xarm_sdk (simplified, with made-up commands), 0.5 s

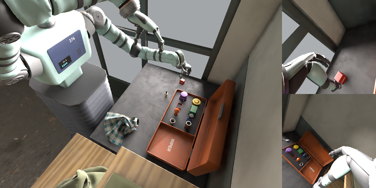R 471 57 1227, 0 0 -100, 100 0 0, 81, tips 13 -10 103, 18 89 104, 3 90 105. L 566 415 821, 0 -1 -100, -43 -90 1, 56, tips 13 -5 105, 18 -73 105, 4 -73 105. Base. Camera 677 -357 1527, -32 55 -77, 88 47 -3
right.set_servo_cartesian([471.2, 57.3, 1226.8, -180.0, 0.0, 90.0])
right.set_gripper_position(850)
right.move_thumb(12.6, -10.3, 103.3)
right.move_index(17.8, 89.0, 104.3)
right.move_middle(3.4, 89.6, 105.3)
left.set_servo_cartesian([565.5, 414.6, 820.9, 179.6, -0.2, -25.2])
left.set_gripper_position(589)
left.move_thumb(12.7, -4.7, 104.7)
left.move_index(18.0, -73.0, 105.4)
left.move_middle(3.6, -73.2, 105.2)
base.move(0.0, 0.0, 0.0)

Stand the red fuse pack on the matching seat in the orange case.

right.set_servo_cartesian([471.3, 57.2, 1226.9, -180.0, 0.0, 90.0])
left.set_servo_cartesian([563.2, 416.3, 810.7, 180.0, 0.1, -24.6])
left.set_gripper_position(529)
left.move_thumb(12.7, -7.7, 104.7)
left.move_index(18.0, -69.0, 105.4)
left.move_middle(3.6, -69.2, 105.2)
base.move(0.0, 0.1, 0.0)
